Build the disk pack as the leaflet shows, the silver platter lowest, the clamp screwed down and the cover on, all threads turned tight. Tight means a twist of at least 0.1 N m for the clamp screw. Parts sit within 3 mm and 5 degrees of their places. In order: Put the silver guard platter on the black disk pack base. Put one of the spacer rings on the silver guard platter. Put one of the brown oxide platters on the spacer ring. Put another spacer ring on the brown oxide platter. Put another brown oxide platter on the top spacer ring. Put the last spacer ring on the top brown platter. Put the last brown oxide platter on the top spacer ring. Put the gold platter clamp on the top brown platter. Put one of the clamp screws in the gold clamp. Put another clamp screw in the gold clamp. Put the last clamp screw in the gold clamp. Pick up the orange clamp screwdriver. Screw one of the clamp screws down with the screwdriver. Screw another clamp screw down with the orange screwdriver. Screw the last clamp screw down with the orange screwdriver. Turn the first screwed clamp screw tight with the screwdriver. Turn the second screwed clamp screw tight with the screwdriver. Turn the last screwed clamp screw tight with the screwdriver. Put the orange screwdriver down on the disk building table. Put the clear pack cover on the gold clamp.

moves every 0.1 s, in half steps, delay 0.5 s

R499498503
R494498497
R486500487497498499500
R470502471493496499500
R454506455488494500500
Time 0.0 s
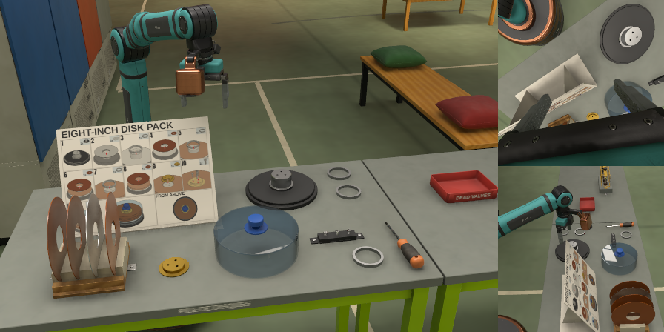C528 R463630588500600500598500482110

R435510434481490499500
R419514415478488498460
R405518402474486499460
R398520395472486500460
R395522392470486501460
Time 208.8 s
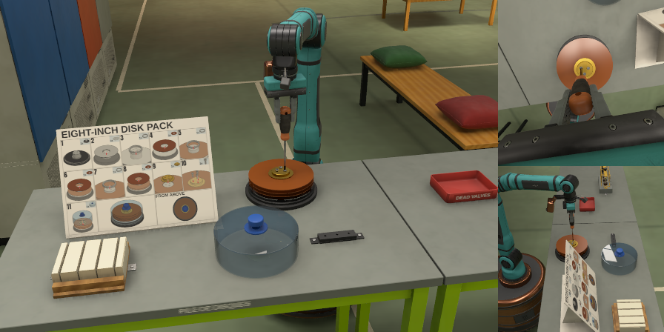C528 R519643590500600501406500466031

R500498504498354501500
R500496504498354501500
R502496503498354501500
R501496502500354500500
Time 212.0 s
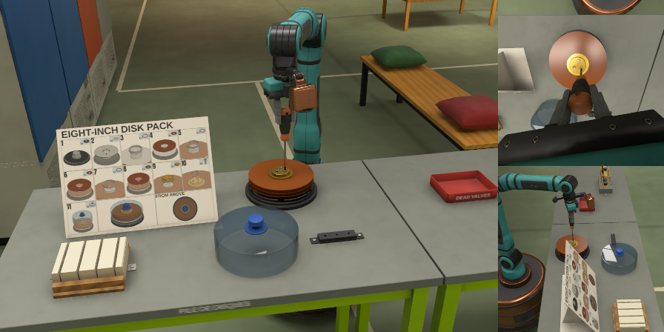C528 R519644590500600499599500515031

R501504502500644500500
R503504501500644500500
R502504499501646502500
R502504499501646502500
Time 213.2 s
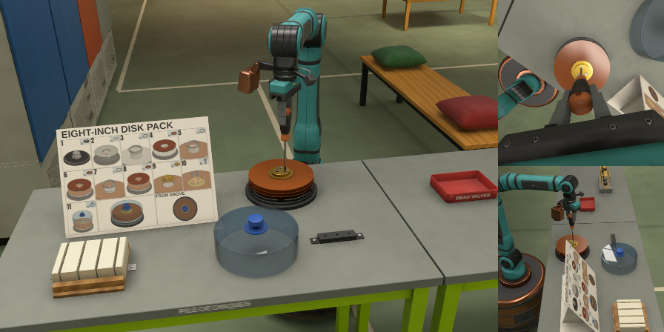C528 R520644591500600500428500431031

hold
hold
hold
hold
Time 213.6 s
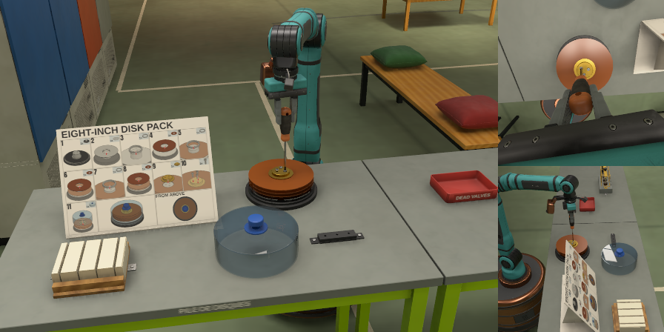C528 R520644590500600501401500486031

R499496503501482502500
R499488503501456502500
R497484502501416502500
R493480504500386500500
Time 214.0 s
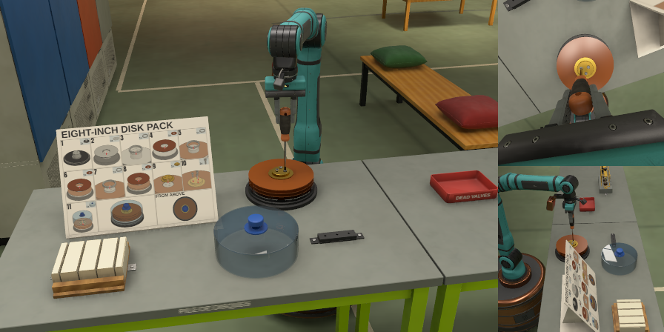C528 R520644590500600501400500502031

R489486504500368500500
R483490503500362500500
R479496503498362501500
R477496504498362501500
R480498505498360501500
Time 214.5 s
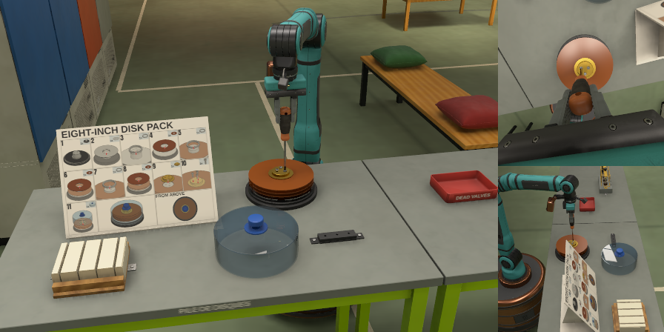C528 R519643590500600501406500466031

R483496503500358500500
R488498502500356500500
R492498502500354500500
R498498504498354501500
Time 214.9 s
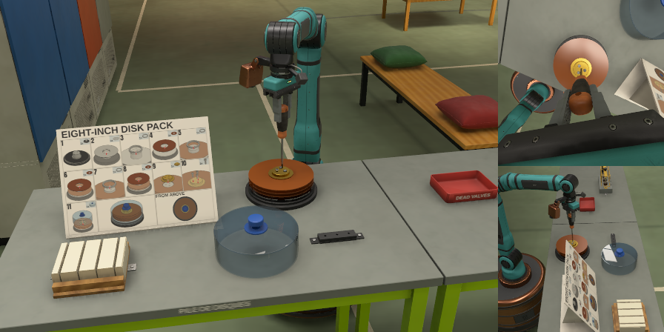C528 R516642590499600501449501414031

R500496504498354501500
R501496502500354500500
R501496502500354500500
R500498500500354500500
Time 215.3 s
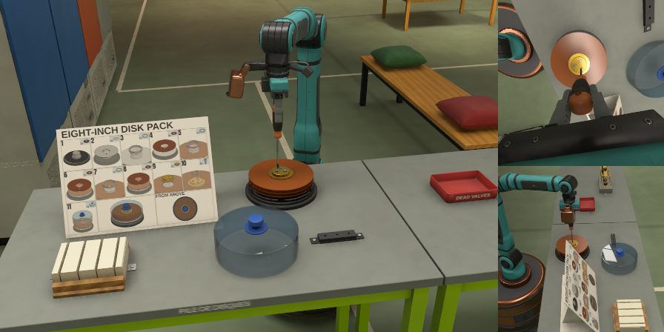C528 R514642591499600501526501403031

R499498503499356498500
R499498503500356500500
R499498503502354499500
R501498502502356499500
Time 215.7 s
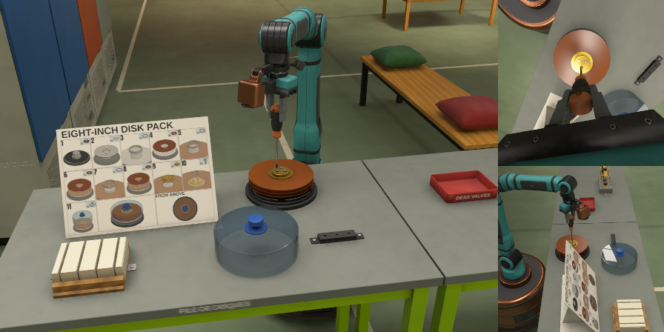C528 R513642591499600500593501463031

R501504502502372499500
R501512502500396500500
R501512502500454500500
R501506502500516500500
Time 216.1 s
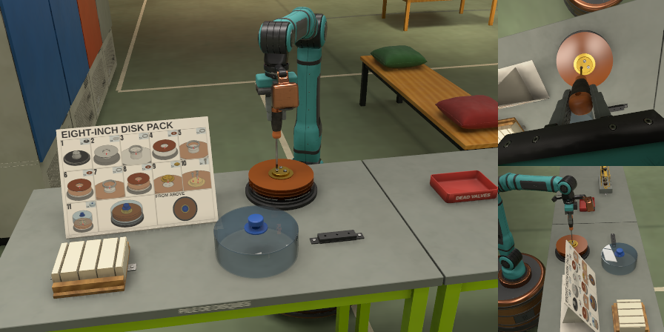C528 R513642591499600499594501533031

R501504502502576499500
R501504502502614499500
R502504503500634500500
R502504503500642500500
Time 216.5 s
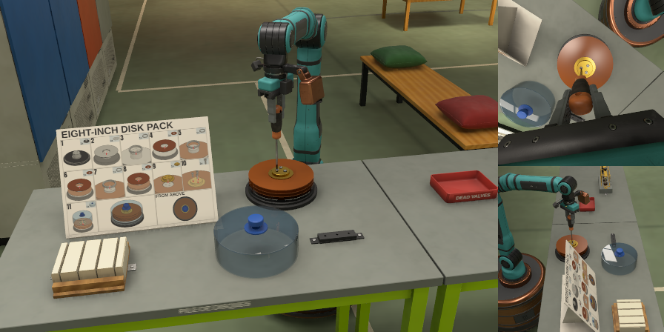C528 R513643591500600499551501586031

R502504503500646500500
R501504502500646500500
R501504502500646500500
R501504502500646500500
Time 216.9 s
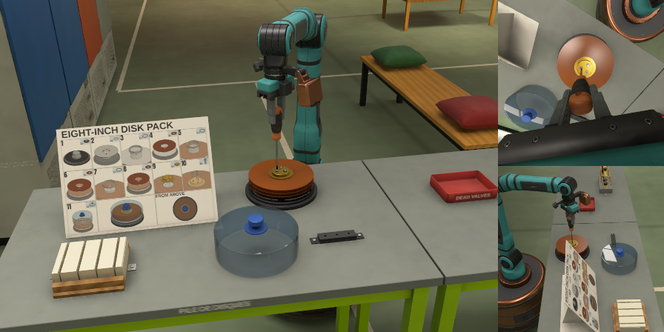C528 R513644591500600499579500561031

R503504501500646500500
R503504501500646500500
R503504501500646500500
R501504502498646501500
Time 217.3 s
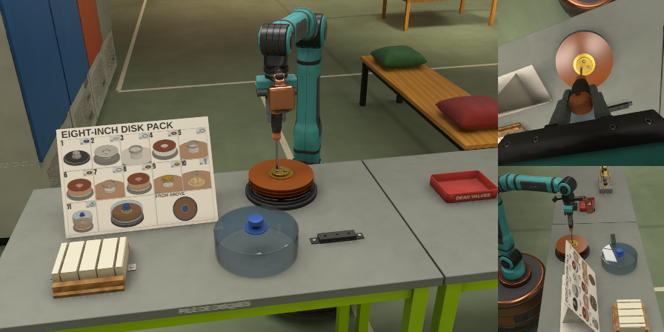C528 R513644591500600499599500485031

R501504502498646501500
R500504500500646500500
R500504500500646500500
R500504500500646500500
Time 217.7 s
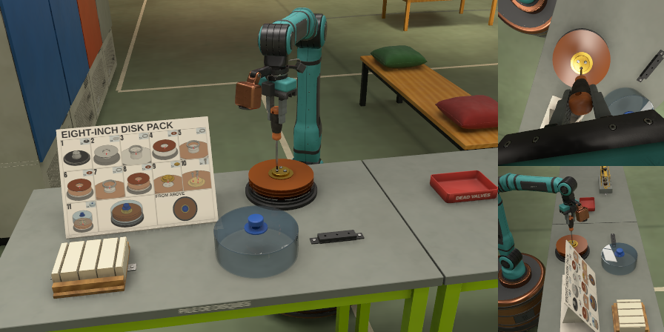C528 R513644591499600500557500418031

R500504500501646502500
R500504500501646502500
R500504500501644502500
R498504501500628500500
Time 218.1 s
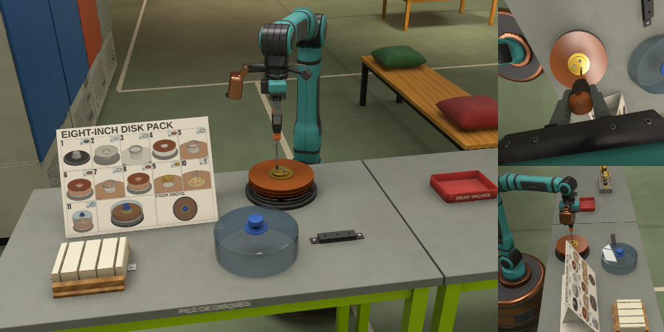C528 R513644591499600500480500402031

R499504503500606500500
R499502503500568500500
hold
R499502503501514502500
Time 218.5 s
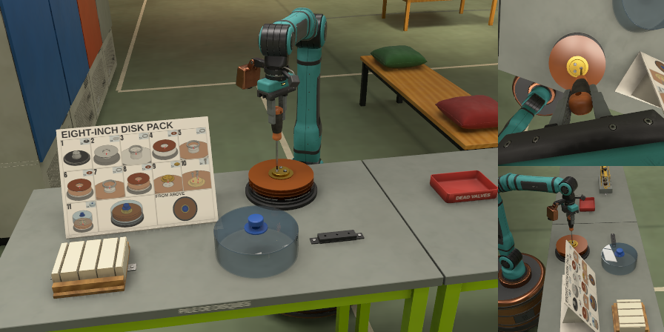C528 R514644591500600501410500456031

hold
hold
hold
R499496503501480502500
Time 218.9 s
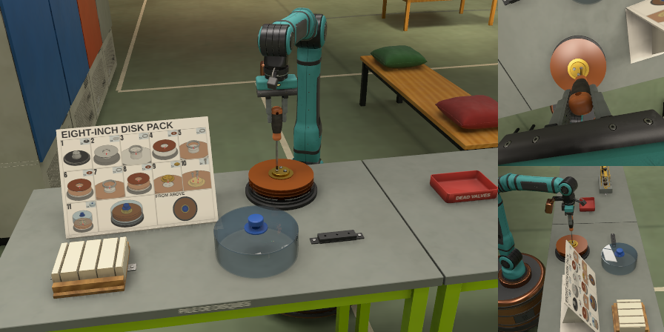C528 R513644591500600500400500500031

R499490503501454502500
R499488503501416502500
R499486503501386502500
R501492502501366502500
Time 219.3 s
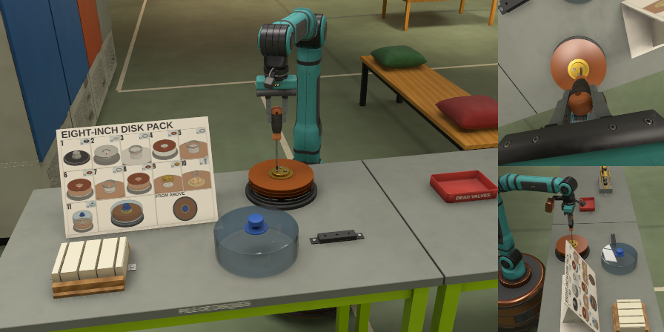C528 R513644591500600500400500503031

R501496502500358500500
R501498502500356500500
R502496503500354500500
R502496503500354500500
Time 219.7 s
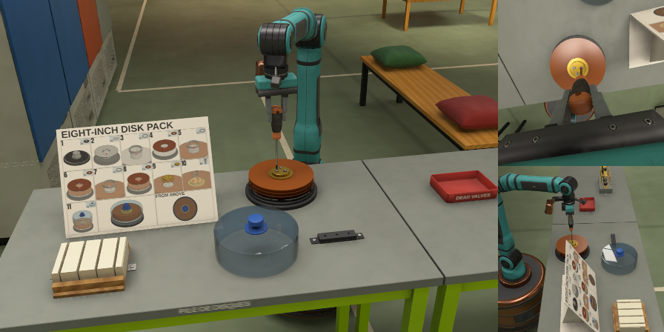C528 R513643591500600501406500466031

R502496503500354500500
R499498503498354501500
R499498503498354501500
R499498503499354498500
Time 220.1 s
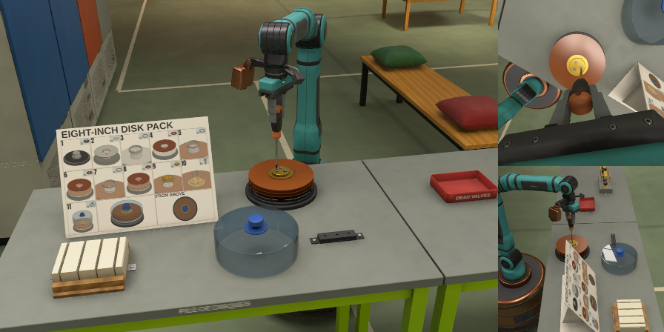C528 R513642591499600501469501405031

R501496502500354500500
R501496502500354500500
R501496502500354500500
R499498503499354498500
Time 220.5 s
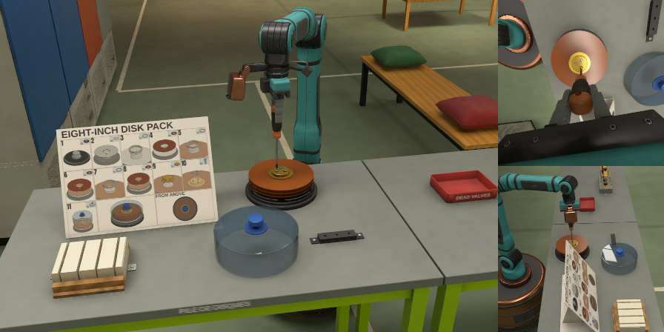C528 R513642591498600500549501413031

R499498503501354497500
R499498503502354499500
R501496502500354500500
R501496502500354500500
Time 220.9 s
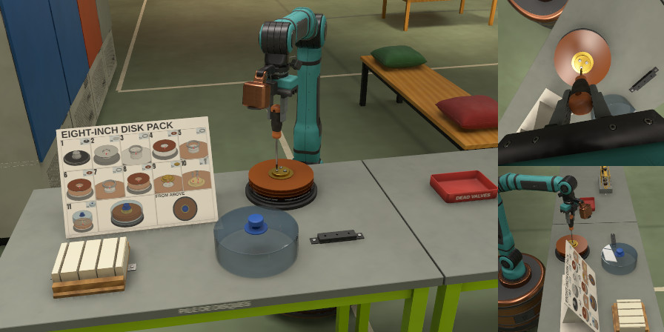C528 R513642591499600500595501467031

R501498502500354500500
R501498502502354499500
R501500502502358499500
R501506502502376499500
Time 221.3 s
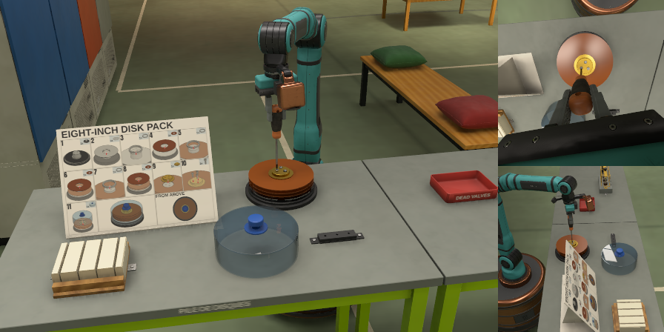C528 R513642591500600499588501547031

R501512502500404500500
R501512502500464500500
R501506502500524500500
R499504503502582499500
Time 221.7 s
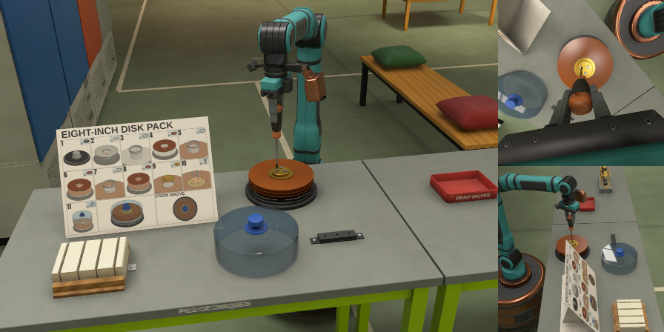C528 R513642591500600500525500597031

R499504503502618499500
R499504503500636500500
R502504503500644500500
R502504503500646500500
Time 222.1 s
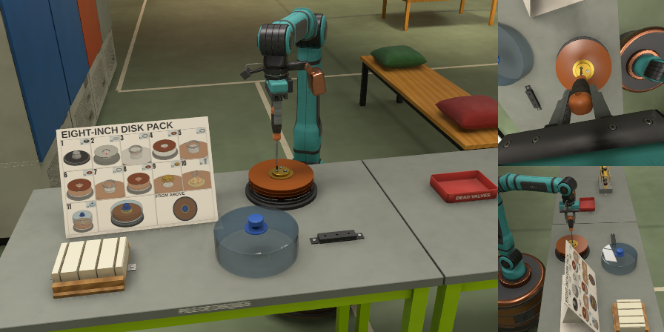C528 R513644591500600499497501600031

R502504503500646500500
R502504503500646500500
R501504502500646500500
R501504502500646500500
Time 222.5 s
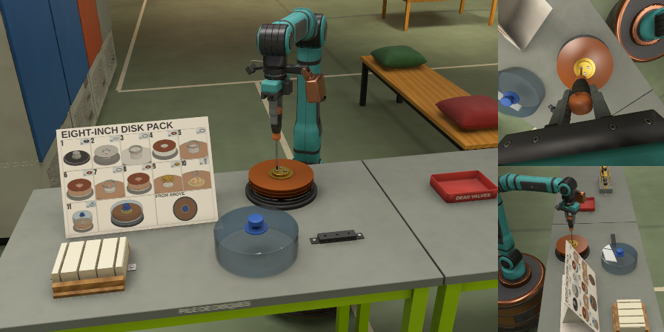C528 R513644591500600499565500576031

R501504502500646500500
R503504501500646500500
R503504501498646501500
R503504501498646501500
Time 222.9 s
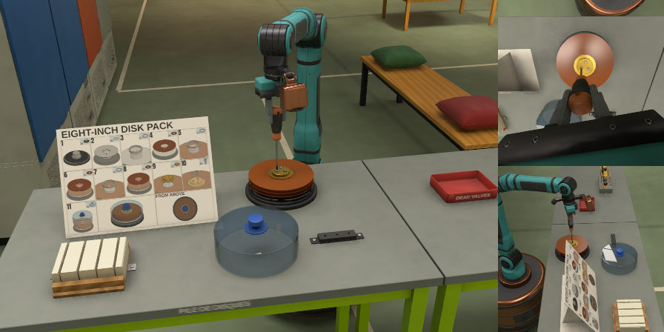C528 R513644591500600499599500515031

R501504502498646501500
R501504502500646500500
R500504500500646500500
R500504500500646500500
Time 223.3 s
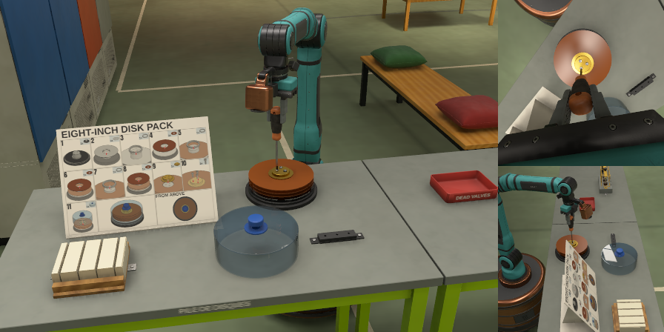C528 R513644591499600500579500439031

R500504500500646500500
R500504500500646500500
R500504500501646502500
R500504500501646502500
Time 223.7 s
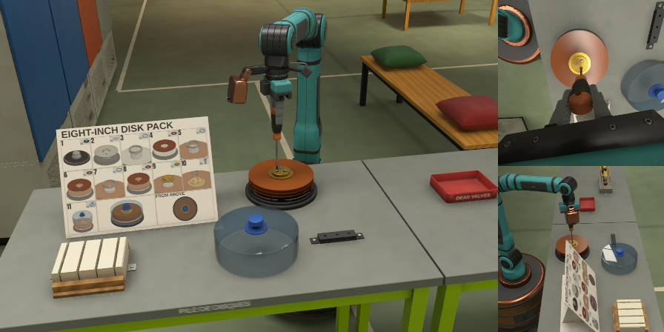C528 R513644591499600500510500401031

R499504503501642502500
R499504503500628500500
R499504503500606500500
R498504501500570500500
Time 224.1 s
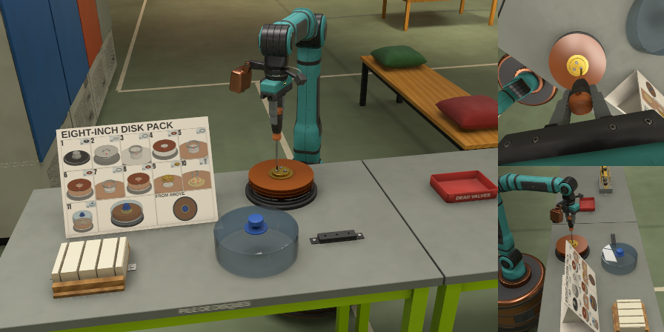C528 R513644591500600501435500424031

R498504501501538502500
hold
hold
hold
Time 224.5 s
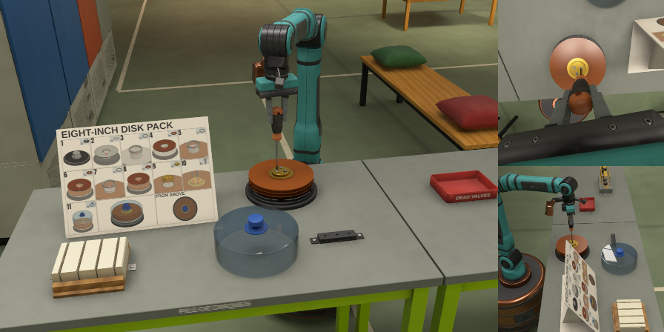C528 R514644591500600500400500493031

hold
R499496503501480502500
R499490503501454502500
R499488503501416502500
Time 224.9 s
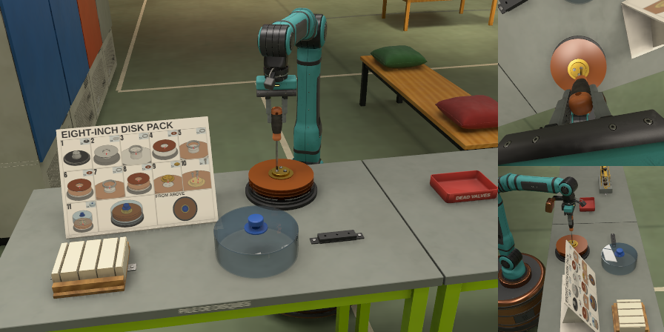C528 R513644591500600501400500503031

R500486504501386502500
R502490503500366500500
R501494502500358500500
R501498502500356500500
R501498502498354501500
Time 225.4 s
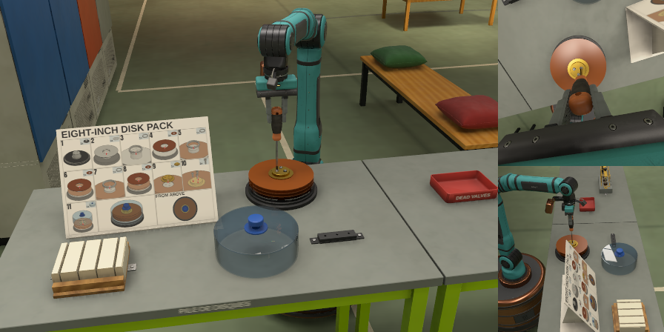C528 R513643591500600501402500482031

R502498503498354501500
R502496503498354501500
R500496504500354500500
R499498503500354500500
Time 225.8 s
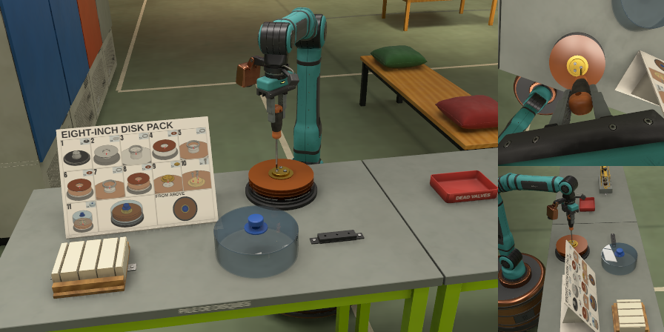C528 R513642591499600501451501413031

R499498503500354500500
R501498502500354500500
R501496502500354500500
R501496502500354500500
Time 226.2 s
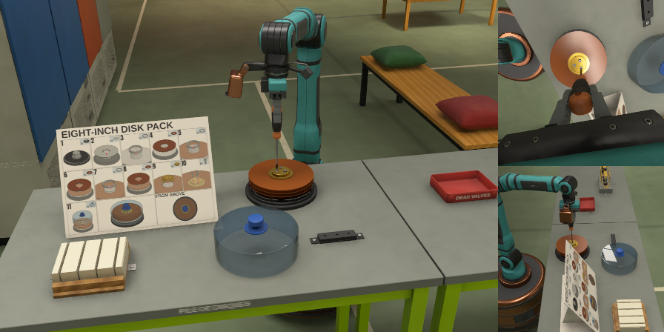C528 R514642591499600500521500402031

R499496503499354498500
R499498503499356498500
R499498503502356499500
R501498502502354499500
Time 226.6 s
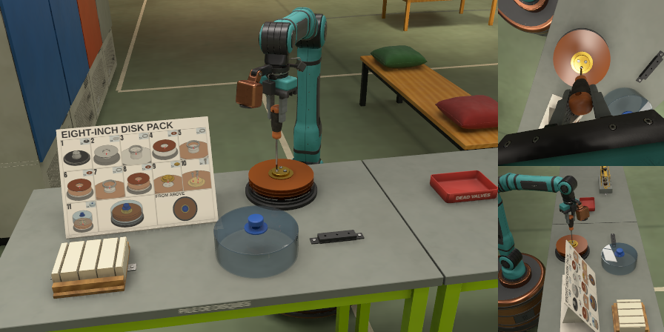C528 R513643591499600500586501449031

R501498502502354499500
R501496502500354500500
R501496502500354500500
R501498502500358500500
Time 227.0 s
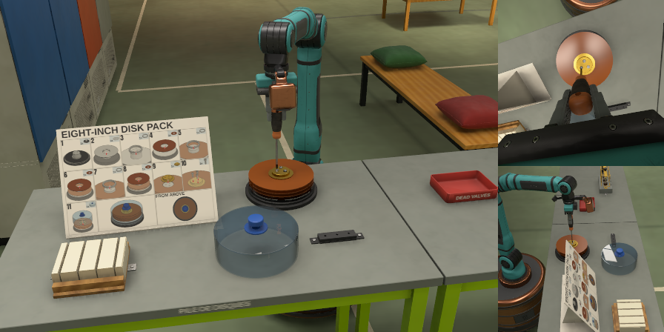C528 R513643591500600499596501528031

R501506502502374499500
R501514502502404499500
R501512502500464500500
R501506502500526500500
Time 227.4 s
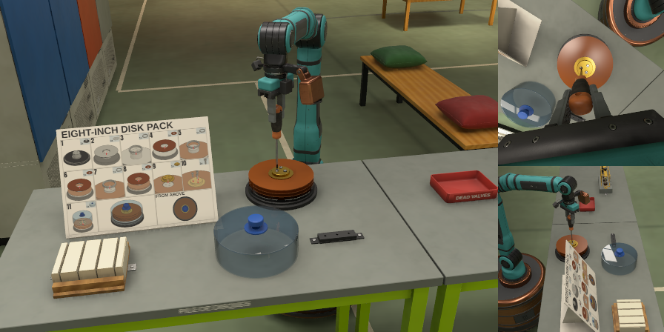C528 R513642591500600499544501590031

R499502503500582500500
R499502503500618500500
R499502503500636500500
R501504502500644500500
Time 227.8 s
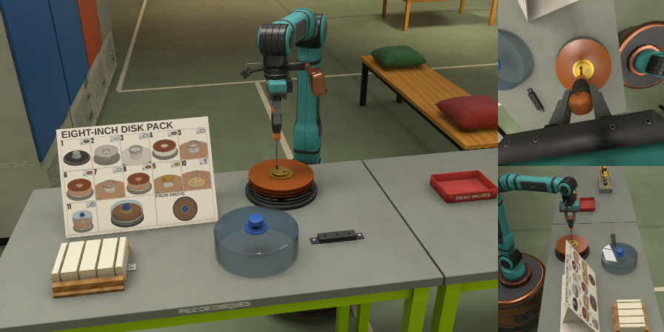C528 R513644591501600500487501599031

R501504502500644500500
R502504503500646500500
R502504503500646500500
R502504503500646500500
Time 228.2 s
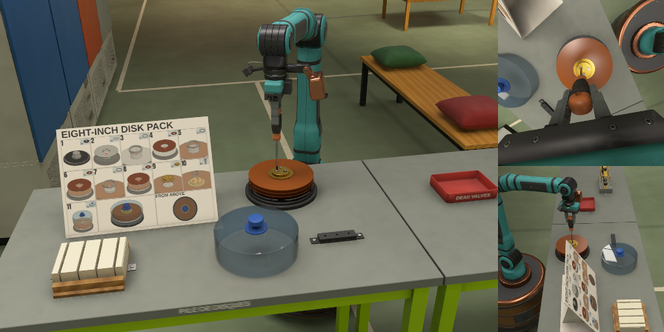C528 R513644591501600499540500592031

R501504502500646500500
R501504502500646500500
R501504502500646500500
R501504502500646500500
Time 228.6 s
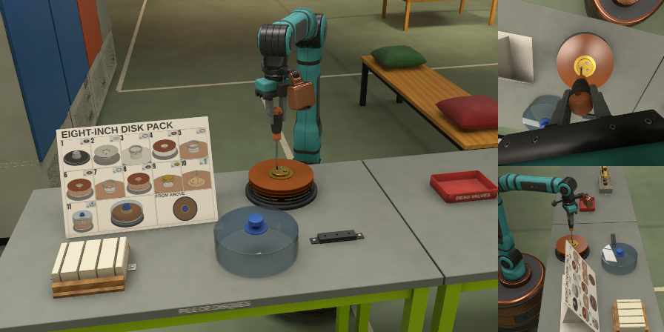C528 R513644591500600499594500535031

R501504502500646500500
R503504501500646500500
R503504501501646502500
R503504501501646502500
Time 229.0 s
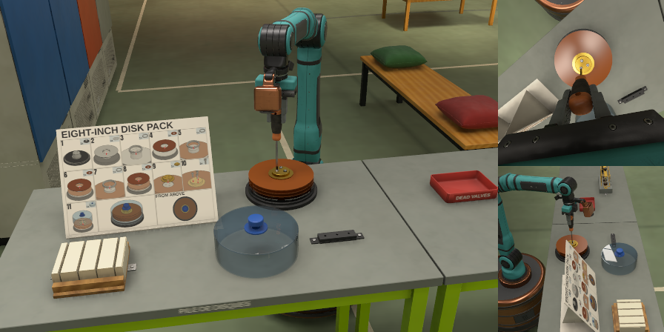C528 R513644591500600499590500456031

R501504502500646500500
R501502502500646500500
R498504501500646500500
R500504500500646500500
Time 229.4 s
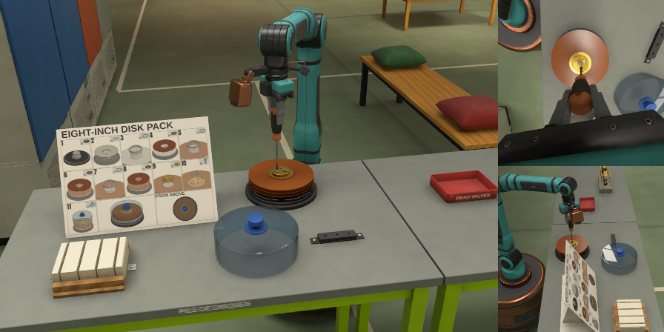C528 R513644591499600500520500402031

R498504501500646500500
R499504503500642500500
R498504501500628500500
R500502500500606500500
